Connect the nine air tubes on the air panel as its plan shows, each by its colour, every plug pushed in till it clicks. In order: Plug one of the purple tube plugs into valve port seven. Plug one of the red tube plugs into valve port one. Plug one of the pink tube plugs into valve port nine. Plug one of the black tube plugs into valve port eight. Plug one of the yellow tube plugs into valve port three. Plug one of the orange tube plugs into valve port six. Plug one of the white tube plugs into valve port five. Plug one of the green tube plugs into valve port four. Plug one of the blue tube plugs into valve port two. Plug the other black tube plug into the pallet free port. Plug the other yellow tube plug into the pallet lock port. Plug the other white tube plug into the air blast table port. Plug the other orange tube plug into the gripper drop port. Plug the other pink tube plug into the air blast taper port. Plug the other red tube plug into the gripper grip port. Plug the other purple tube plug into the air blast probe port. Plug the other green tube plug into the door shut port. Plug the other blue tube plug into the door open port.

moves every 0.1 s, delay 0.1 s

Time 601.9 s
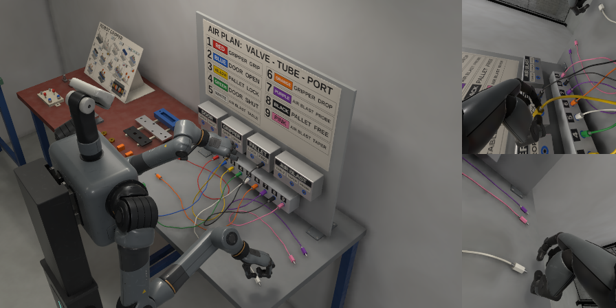C540 R524860520508597478599495514009t517529608i526564609m506543574r487540567e429826467 L501811624543575551415514551001t516467607i525444609m506455563r486457556e385824616

L522518506498507499500
L515521511
L511519511
R500500500 L508514508
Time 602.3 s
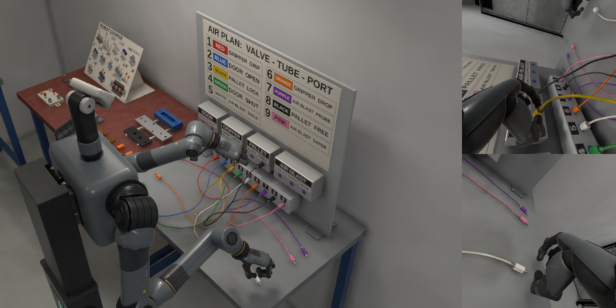C540 R524860520508597478599495514009t517529608i526564609m506543574r487540567e429826467 L510818625547576545420515559001t516467607i525444609m506455563r486457556e389821619

L505508505
L502504503
L500501501
hold
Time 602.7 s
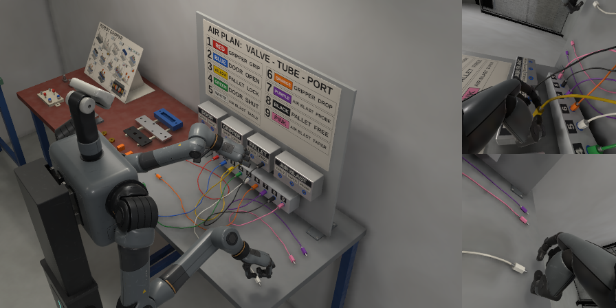C540 R524860520508597478599495514009t517529608i526564609m506543574r487540567e429826467 L512822627547576545420515559001t516467607i525444609m506455563r486457556e390821619

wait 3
L499500500
hold
L499500500
hold
Lt505487494i499513492
hold
L502500502501499500500
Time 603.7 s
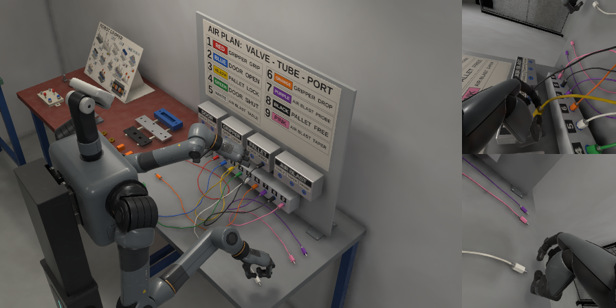C540 R524860520508597478599495514009t517529608i526564609m506543574r487540567e429826467 L511822627547576545420515559001t516467607i525444609m506455563r486457556e389821619

L506499504502499500500
L509499505502498500500
L508499505502498499500
L506500505502499499500
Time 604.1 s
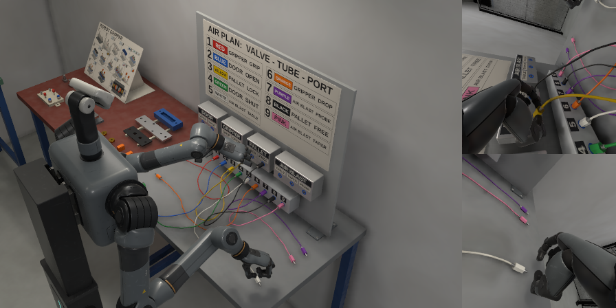C540 R524860520508597478599495514009t517529608i526564609m506543574r487540567e429826467 L514821629546574548419514557001t517467607i525444609m506455563r486457556e392821619

L505499504502500499500
L503498503503501498500
L501497501503502496500
L501497502505502493500
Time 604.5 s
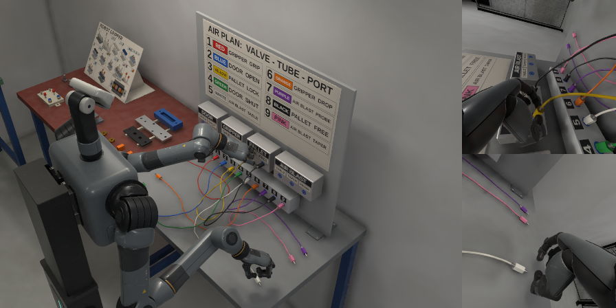C540 R524860520508597478599495514009t517529608i526564609m506543574r487540567e429826467 L516821630548572550419513558001t517468607i525444609m506455563r486457556e392820619

L501498502509503491500
L501499502509503491500
L502499503506502493500
L502500503503501496500
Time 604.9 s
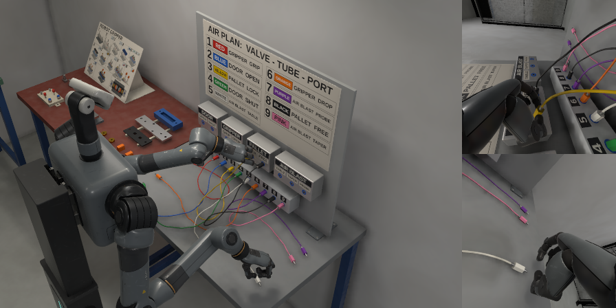C540 R524860519508597478599495514009t517529608i526564609m506543574r487540567e429826467 L516820631558561555424516562002t518468607i525444609m506455563r486457556e388822619

hold
hold
hold
L500501501498498503500
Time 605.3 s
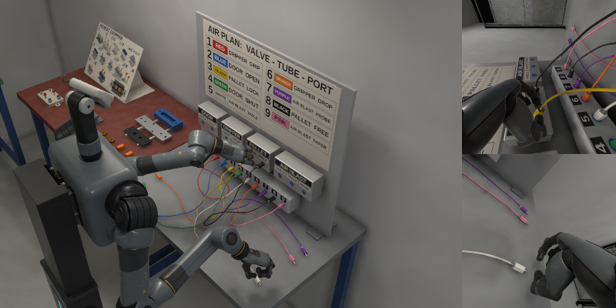C540 R524860519508597478599495514009t517529608i526564609m506543574r487540567e429826467 L516820631560557556425517564002t518468607i525444609m506455563r486457556e387822618

L498502499495497506500
L496503496492496509500e509500496
L494502494490496510500e510500495
L492500492491498508500
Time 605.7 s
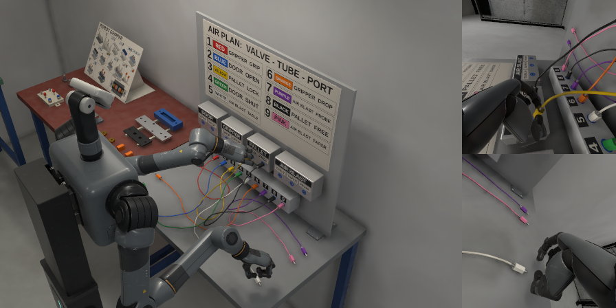C540 R524860520508597478599495514009t517529608i526564609m506543574r487540567e430826467 L515821630553565554421515559002t517468607i525444609m506455563r486457556e389822618

L492498493494499506500
L495499496497499504500
hold
L500500500
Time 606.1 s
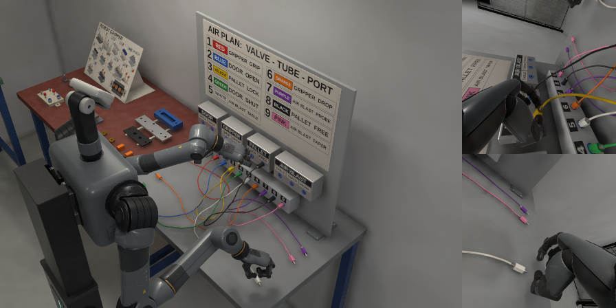C540 R524860520508597478599495514009t517529608i526564609m506543574r487540567e430826467 L512821627545575549418513556002t517468607i525444609m506455563r486457556e391822617

hold
hold
L504500502500501499500
L508500505501501498500
L509500506502501498500
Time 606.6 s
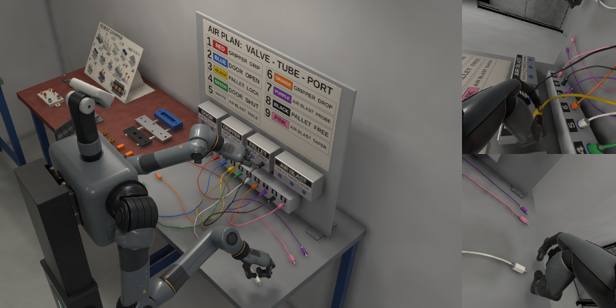C540 R524860520508597478599495514009t517529608i526564609m506543574r487540567e430826467 L513821627546575548419513556002t517468607i525444609m506455563r486457556e391822617

L508501506502501498500
L506500505501500498500
L504499504501500498500
L502497501503501497500
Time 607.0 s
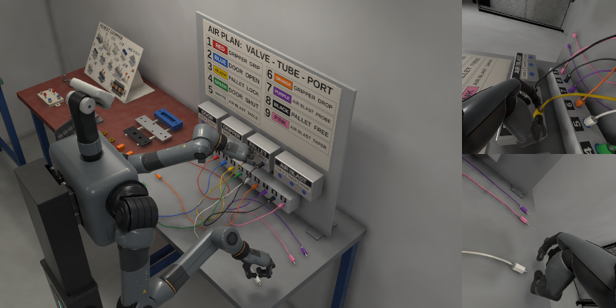C540 R524860520508597478599495514009t517529608i526564609m506543574r487540567e430826467 L516821630548572550419514557002t517468607i525444609m506455563r486457556e393821618

L501496501504502496500
L501496502507503492500
L500497502509503490500
L500498502507502492500
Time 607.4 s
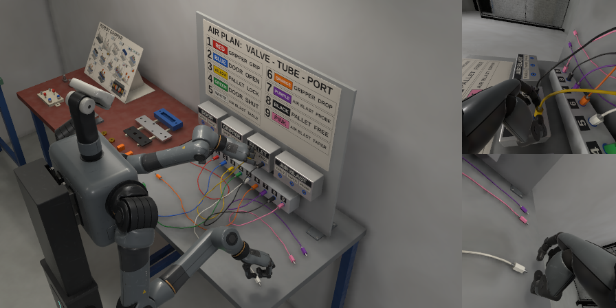C540 R524860519508597478599495514009t517529608i526564609m506543574r487540567e430826467 L517820630554566552422516561002t518468607i525444609m506455563r486457556e391821618

L501498503504501496500
L501500503502500498500
L501500503501500499500
hold
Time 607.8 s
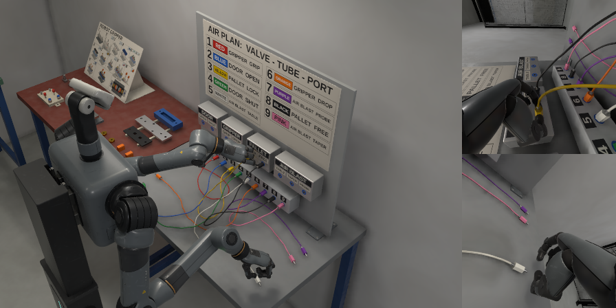C540 R524860519508597478599495514009t517529608i526564609m506543574r487540567e430826467 L517820631560557556425517563002t519468607i525444609m506455563r486457556e388823618

hold
L500500503501500499500t502482491i499516489
L500501504503500497500t502481490i499517488
L501501505503500497500i499518487
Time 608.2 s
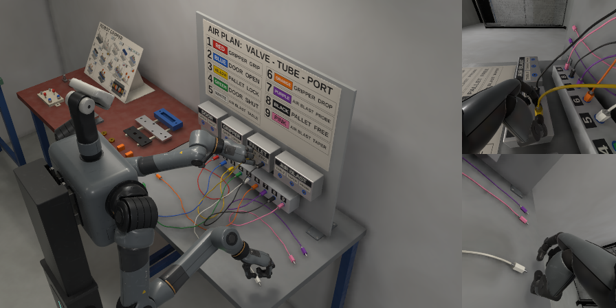C540 R524860519508597478599495514009t517529608i526564609m506543574r487540567e430826467 L517820631561556556425518564002t518468607i525444609m506455563r486457556e387823617

L502501506502500498500
L503501507
L504500508
hold
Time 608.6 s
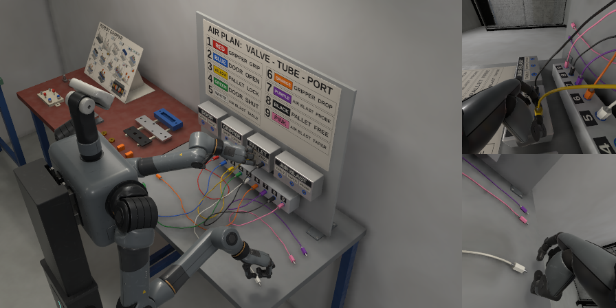C540 R524860519508597478599495514009t517529608i526564609m506543574r487540567e430826467 L518820632563553557426518565002t517468607i525444609m506455563r486457556e387823617

hold
L503500507
hold
Lt503485493i499514491
L502500506t501495498i500505497
L501500504t500501500i500499500
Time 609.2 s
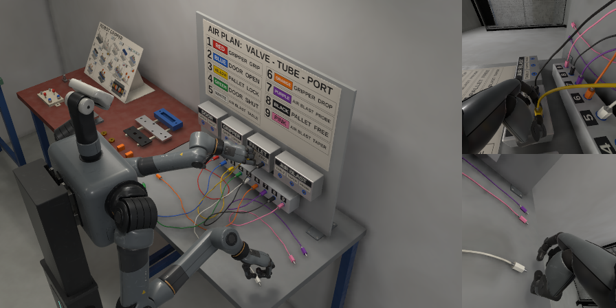C540 R523860519508597478599495514009t517529608i526564609m506543574r487540567e429826467 L518820632563553557426518565002t517468607i525444609m506455563r486457556e387823618

Lt500502500i500499500
L500500502t500503500i500498500
L497500498t500503500i500498500
L494499495t500504500i501494500m500500502r500501502
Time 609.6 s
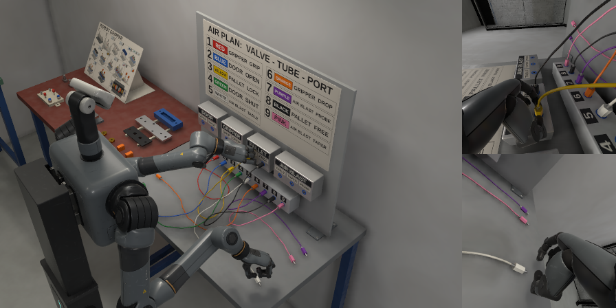C540 R524860520508597478599495514009t517529608i526564609m506543574r487540567e430826467 L518820633562553557426518564005t517470607i525441609m506455563r486457556e387823617

L491499493t500502501i501494500m500500506r500501505
L489499492t500500501i500496500m500502507r500501505
L489499492t500499500i500499500m500501507r500501505
L491500493m500500505r500501505
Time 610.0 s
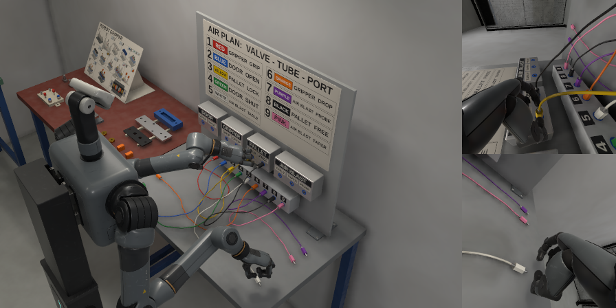C540 R524860520508597478599495514009t517529608i526564609m506543574r487540567e430826467 L515819630563553557426518564010t517472608i526435609m506456569r487458561e384824616

L495499495m500499504r500501504
Lr500501503
hold
hold
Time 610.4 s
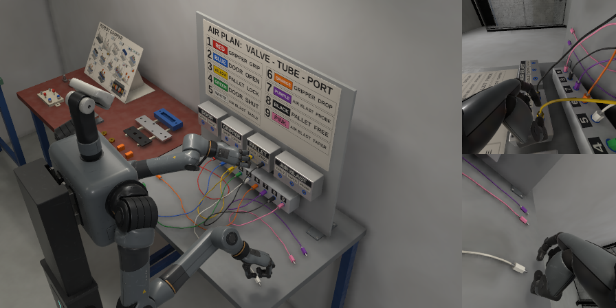C540 R524860520508597478599495514009t517529608i526564609m506543574r487540567e430826467 L512819628562553557426518564010t517472607i526435609m506456574r487460566e382825615

R499504502503500501500t500497500i500503500 Lt500496500i499505500
R499508504507500502500
R498515506512499504500 Li499505499
R498520507515499506500 Lt500498500i500505499
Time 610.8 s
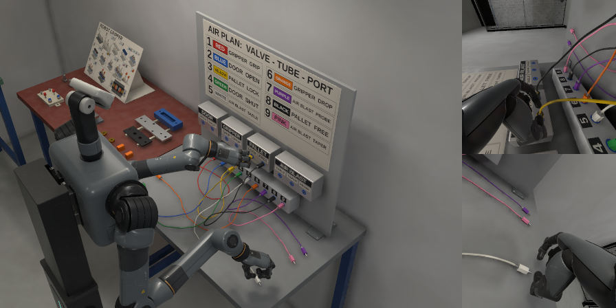C540 R523863521506599485599496514012t517526608i526567609m506543574r487540567e429826468 L512819628562553557426518564004t517469607i525440609m506456575r487460566e382825615

R498519506512500504500t500499500 Li500503500
R499516503507500502500 L501501499t500498500
R499514502 L501501500t500497500
R500513501 L502500502t500499499i500502499
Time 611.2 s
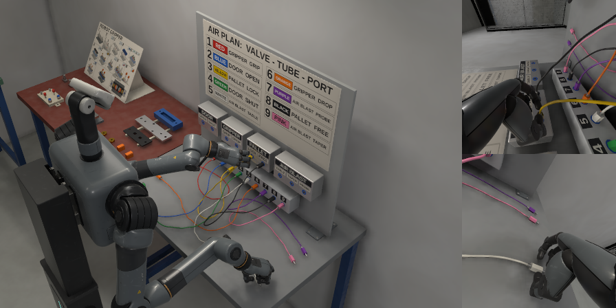C540 R523871524500600500599500515013t517526608i526567609m506543574r487540567e426826468 L513820628562553557426518564000t517466607i525443609m506456575r487460566e382825615

R500509500 L503500504t501495498i500507497m500500498r500500498
R500506500 L505500505t500499500i500501500m500500501r500500501
L505501507t501496499i500503499m500500499r500500499
L506502509t499500501i500497501m500500501r500500501
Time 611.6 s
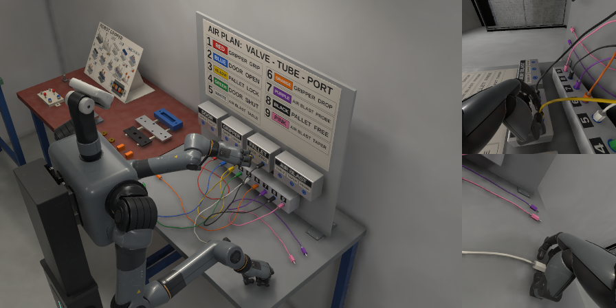C540 R523874524501600500599499515013t517526607i526567609m506543574r487540567e425826468 L514819629563553557426518565000t518464606i525445608m506456574r487460566e384825616

L508502511t499500502
L509503512t499502502i500499501
L508504511t500499501i500503500m500500499r500500499
Rt500499501 Lt500497499i500506498m500500497r500500497
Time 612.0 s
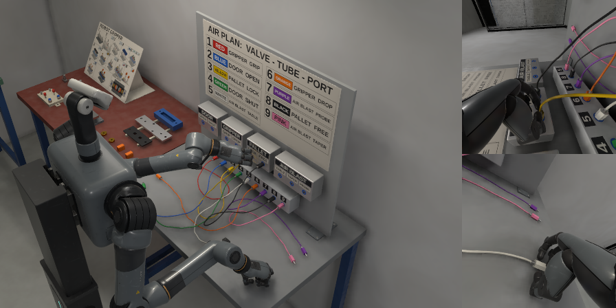C540 R522874524501600501599499515013t517526607i526567609m506543574r487540567e425826468 L515819630563553557426518565000t518463605i525444607m506456575r487460567e385824617

Lt500493498i499509496
Lt500492498i499509496m500500497r500500497
Rt500502501i500498501 Lt500494498i499507497
Rt500504500i500495500 L505503509t500498499i500502499m500500501r500500501
L504503507t500501500i500499500
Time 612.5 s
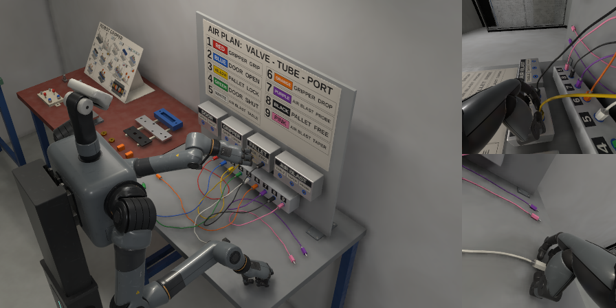C540 R522874524501600501599499515012t517526607i526567609m506543574r487540567e425826468 L515819630563553557426518565000t518463605i525444607m506456571r487460563e385824617

Rt500503500i500495500 L503501504t500502500
Ri500496500 L500498500499500501500t500503501i500498501
Rt500502501i500496501 L496491496497500502500t500504501i500497501e501500498
Rt500502501i500496501 L491485491495498504500t500504501i500495501
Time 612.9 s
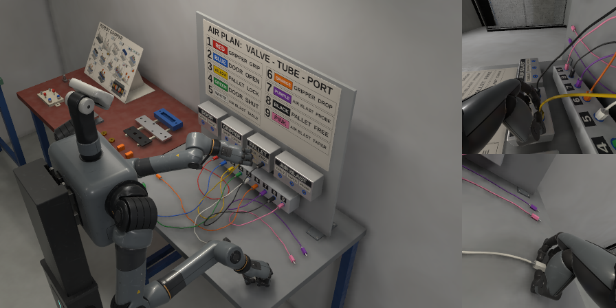C540 R523874524500600500599499515005t517530607i525560608m506543574r487540567e425826468 L515819630563553557426518565000t518464605i525443607m506456572r487460564e385824617

Rt500499500i500500499 L483480485492495508500t500504501i501495501m500500501r500500501
Rt501502499i500498498m500500497r500500497 L477479483489492510500t499503502m500500502r500500502
L470484489488487510500t499503502i500498501e503503491
Rt501503499i500496499m500500497r500500497 L464493499488481509500e494503497
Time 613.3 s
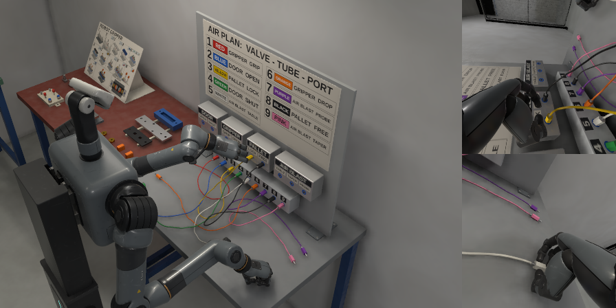C540 R523874524500600501599500515004t517531606i525559608m506544574r487540566e425826468 L508812624553565554420518557005t518469606i525438608m506456573r487460565e386824615

Rm500500497r500500497 L459505513490477506500i500499500m500500501e483506495
R499502500498500499500m500500497r500500497 L457515526493474504500i500499500
R499502500491501496500e502501502 L455520533495472503500
R499502500484501493500i500496499m500500497r500500497 L455521535495472502500
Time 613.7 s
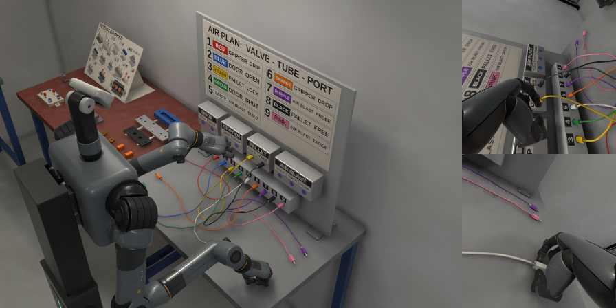C540 R523874524502600498599498515003t517531606i525558608m506544569r487540561e426826469 L487814631526578557404517521008t517471608i525436609m506456575r487460566e377828609

R499502501479500491500 L455522536495471501500
R498502501476501490500t500503500m500500497r500501497 L454523537495471502500
R498503501475501490500 L455523536495472502500
R499504501475501490500m500501498 L455524534494473501500
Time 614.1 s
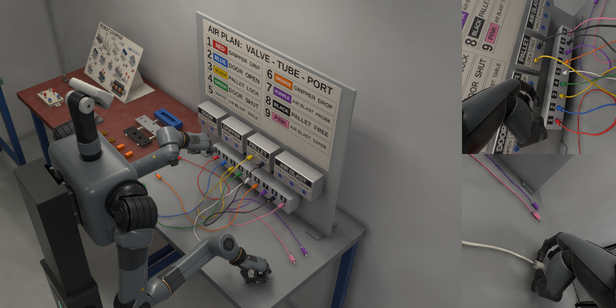C540 R523873524514595472598490515003t517531606i525558608m506544566r487540558e427828472 L469822644504582556402515484008t517471608i525436609m506456575r487460566e369831603

R499504501475501489500t501503500m500501498r500501499 L455528530492475499500e478502487
R499504500476500489500 L455531525490477497500e472499491
R500505499480500492500 L457533519487480495500e470498486
R500505499486500494500 L458534515486483493500e473498477
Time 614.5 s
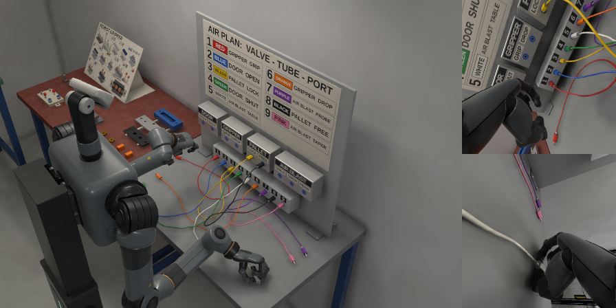C540 R523872523527576441596480519003t516532606i525557607m506545564r487542557e432830477 L448834657487589544416513448008t517471608i525436609m506456575r487460566e359831597

R500505498492500497500 L458536513485484492500e473497476
L458536512485483492500e470494484
L460534512486484492500e473493487
L463531511487486493500
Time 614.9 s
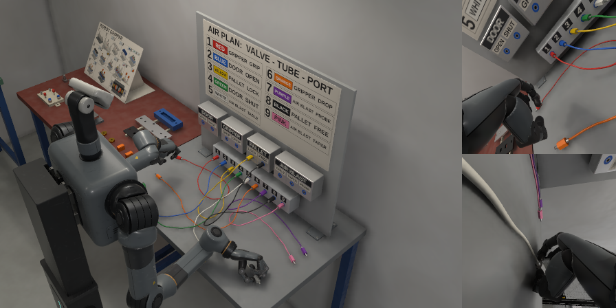C540 R523872523532566431595477522003t516531606i525557607m506545564r487542557e435830479 L430850662490598519433507426008t517471608i525436609m506456575r487460566e346829588

L474522507491490495500
L485513504495494497500
L494506502498497499500
hold
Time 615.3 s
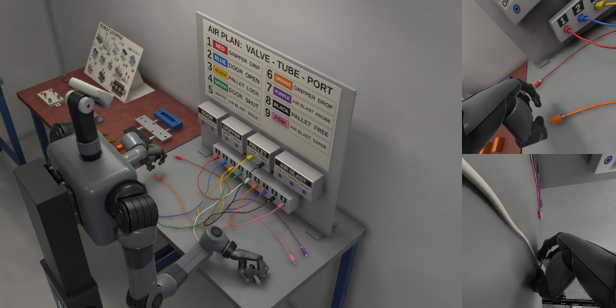C540 R523872523532566432595477522003t516531607i525557607m506545564r487542557e435830479 L417860665497600503446501416008t517471608i525436609m506456575r487460566e341828583

L501500500500500500500
hold
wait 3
L502500499
L503500499
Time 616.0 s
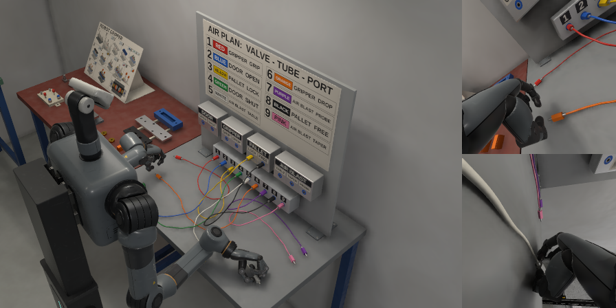C540 R523872523532566432595477522003t516531607i525557607m506545564r487542557e435830479 L417861665497600503447501416008t517471608i525436609m506456575r487460566e341828583

hold
hold
Rt503504499i500498501r500501500
hold
R501503497500501501500t503508497i500495499m500500501
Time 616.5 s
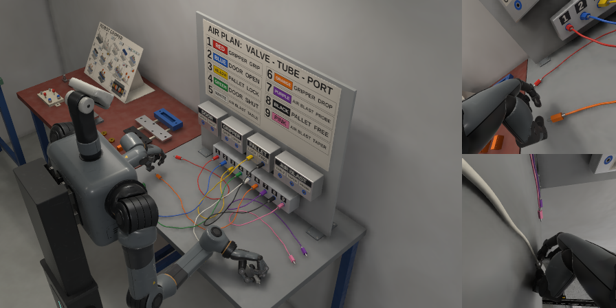C540 R523872523532566432595477522003t516532607i525557607m506545564r486543557e435830479 L417861665497600503447501416008t517471608i525436609m506456575r487460566e341828583

R501500497500501502500t503513495i499491497r500500501
R502492499500499502500t503513494i499490495
R502481503500497503500t503514494i499488495r500500499
R503471511500494503500i499487494m500500499r500500499
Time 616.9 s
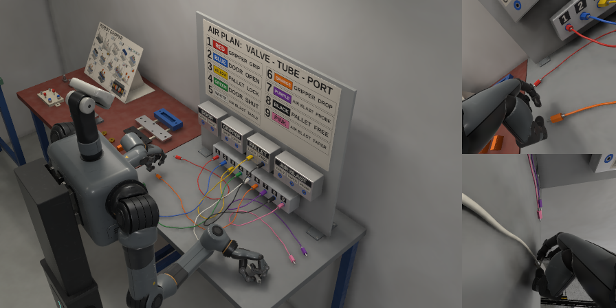C540 R523870523530567432595480523001t516533607i525557608m506545564r486543557e434830479 L418861665497600503447501416008t517471608i525436609m506456575r487460566e341828583

R505463521500489503500e509500498
R508458530500484502500i499488493
R510456537501480501500
R510456540501477501500
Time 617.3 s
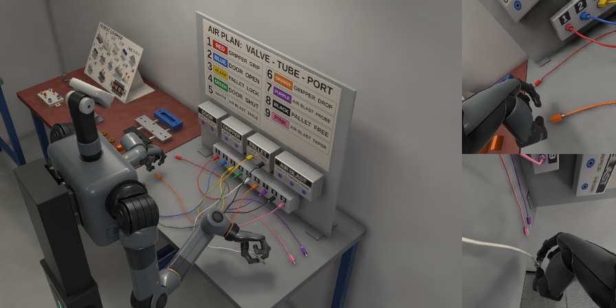C540 R527851536542569441588484544001t516533607i525556609m506545563r486543556e439830479 L418861665497600503446501416008t517471608i525436609m506456575r487460566e341828583

R509456540501476500500
R508459538501475500500
R506464536501474501500e525495497
R503469533501472501500
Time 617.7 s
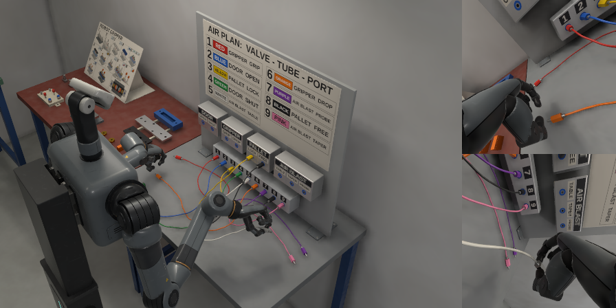C540 R531835552558570458569484570001t516533607i525556609m506545563r486543556e446830480 L418861665497600503446501416008t517471608i525436609m506456575r487460566e341828583

R500475531500470501500
R499479528500468502500
R499480527501468503500
R499480528501468503500
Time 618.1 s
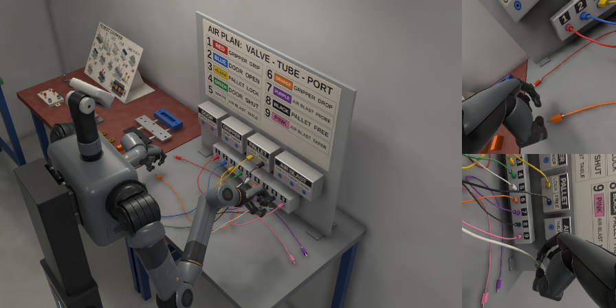C540 R531824568569571491526486596001t516533607i525556609m506545563r486543556e461824474 L418861665497600503447501416008t517471608i525436609m506456575r487460566e341828583

R499480528501467502500
R500481528501467503500t505513494i499487492
R500480528501468503500
R502484526501471503500
